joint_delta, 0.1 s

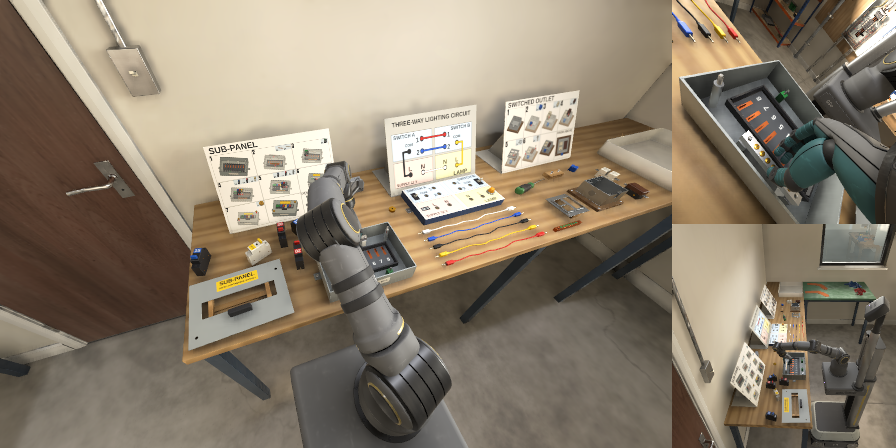R joints -21 53 -44 75 22 90 151, 481 -78 67, 17 1 -99, -98 -12 -17, 16, tips 13 26 104, 18 55 106, 4 53 105. Torso joints 560. Base. Camera 16 133 682, 64 -22 -74, -32 -95 0

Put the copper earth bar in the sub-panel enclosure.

R470411470544482494495501t500500500i500499499m500500500 B500500500
